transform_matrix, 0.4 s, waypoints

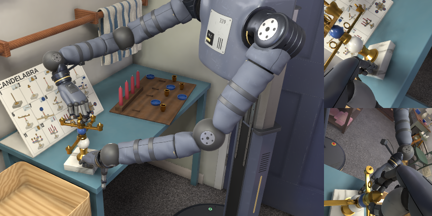R 547 -185 210, 0 0 -100, -42 91 0, 25, tips 15 27 124, 24 66 125, 6 66 125, -10 40 66, -21 39 60. L 527 -67 32, 12 -15 -98, -13 98 -17, 96, tips 15 12 123, 21 -107 124, 3 -106 125, -13 -107 122, -28 -104 102. Base. Camera 735 935 882, -36 -79 -49, -91 40 3
right matrix: -0.906 -0.423 0.000 0.547 -0.423 0.906 0.000 -0.185 0.000 0.000 -1.000 0.210; gripper: 0.025; thumb: 0.015 0.027 0.124; index: 0.024 0.066 0.125; middle: 0.006 0.066 0.125; ring: -0.010 0.040 0.066; little: -0.021 0.039 0.060
left matrix: -0.984 -0.128 0.125 0.527 -0.147 0.977 -0.154 -0.067 -0.102 -0.169 -0.980 0.032; gripper: 0.096; thumb: 0.015 0.012 0.123; index: 0.021 -0.107 0.124; middle: 0.003 -0.106 0.125; ring: -0.013 -0.107 0.122; little: -0.028 -0.104 0.102
base: 0.000 0.000 0.000

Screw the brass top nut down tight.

right matrix: -0.592 -0.806 0.000 0.547 -0.806 0.592 -0.002 -0.186 0.002 -0.001 -1.000 0.211; little: -0.021 0.039 0.059
left matrix: -0.985 -0.127 0.118 0.526 -0.144 0.979 -0.143 -0.066 -0.097 -0.157 -0.983 0.029; index: 0.021 -0.106 0.124; middle: 0.005 -0.103 0.127
